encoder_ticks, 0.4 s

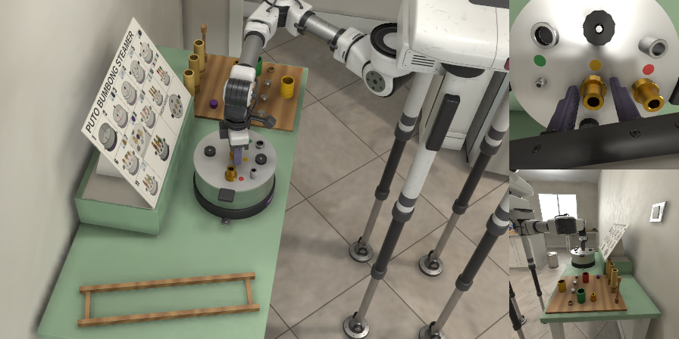R joints 35 93 -88 123 -87 90 -110, 603 179 147, 0 0 -100, -31 95 0, 41. Torso joints 630. Base. Camera 437 1314 1481, 6 -63 -77, -99 -16 5
2452,3103,1044,3449,1062,3069,794,41,630,0,0,2048

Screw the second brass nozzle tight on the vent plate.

2449,3098,1045,3448,1056,3076,301,1,630,0,0,2048
